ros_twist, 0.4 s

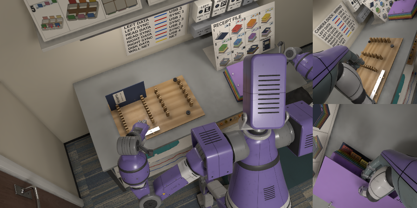R 513 -317 94, 12 91 -41, 5 -42 -91, 5, tips 16 38 123, 23 59 125, 7 58 124, -10 43 56. L 240 420 301, 0 0 -100, -86 51 0, 96, tips 15 12 123, 21 -106 124, 4 -106 125, -13 -107 122. Base. Camera -190 449 1432, 45 -10 -89, -29 -96 -4

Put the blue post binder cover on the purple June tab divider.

right_twist: {linear: {x: 0.000, y: 0.005, z: -0.010}, angular: {x: -0.60, y: 0.01, z: 0.00}}
right_gripper: {position: 0.005}
right_thumb: {thumb_x: 0.000, thumb_y: 0.000, thumb_z: 0.000}
right_index: {index_x: 0.000, index_y: 0.000, index_z: 0.000}
right_middle: {middle_x: 0.000, middle_y: 0.000, middle_z: 0.000}
right_ring: {ring_x: 0.000, ring_y: 0.000, ring_z: 0.000}
left_twist: {linear: {x: 0.000, y: 0.000, z: 0.000}, angular: {x: 0.00, y: 0.00, z: 0.00}}
left_gripper: {position: 0.096}
left_thumb: {thumb_x: 0.000, thumb_y: 0.000, thumb_z: 0.000}
left_index: {index_x: 0.000, index_y: 0.000, index_z: 0.000}
left_middle: {middle_x: 0.000, middle_y: 0.000, middle_z: 0.000}
left_ring: {ring_x: 0.000, ring_y: 0.000, ring_z: 0.000}
cmd_vel: {linear: {x: 0.000, y: 0.000}, angular: {z: 0.000}}
